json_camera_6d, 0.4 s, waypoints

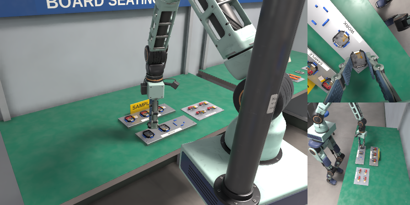R -2 75 1016, -3 89 46, 18 46 -87, 37. Base. Camera 1413, 3 -89 -46
{"arm": {"position": [-0.002, 0.075, 1.016], "rotation": [0.984, -0.059, 0.169, 0.177, 0.457, -0.871], "gripper": 0.037}, "base": [0.000, 0.000, 0.000]}

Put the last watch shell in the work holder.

{"arm": {"position": [0.063, 0.052, 1.068], "rotation": [0.902, 0.219, -0.372, -0.430, 0.408, -0.805], "gripper": 0.032}, "base": [0.000, 0.000, 0.000]}
